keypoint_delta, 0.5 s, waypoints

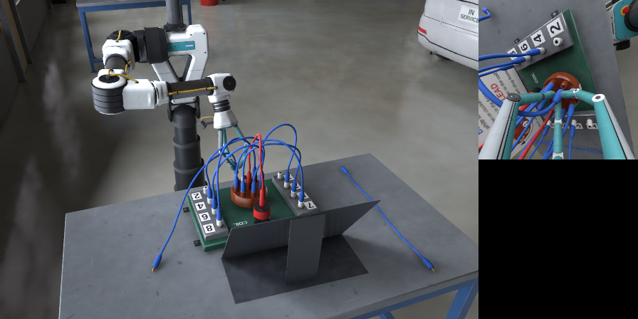R -19 771 1158, 21 92 -33, 57 16 81, 11, tips 0 -13 198, 10 6 198, -10 5 199. Base. Camera 935, 0 54 84, 100 1 0

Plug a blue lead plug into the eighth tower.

R511518500483498490493504503t499520493i473484487m530485486 B500500500
